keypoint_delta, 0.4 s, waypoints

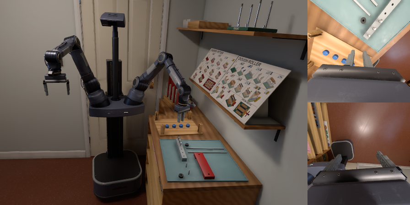R -571 423 1124, 0 100 0, -96 0 -29, 110. L 233 609 1223, 0 100 1, -80 0 -60, 25. Base. Camera 772, 2 37 93, 100 -7 0

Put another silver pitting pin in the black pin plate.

R500500500 L495565373501499498501499498
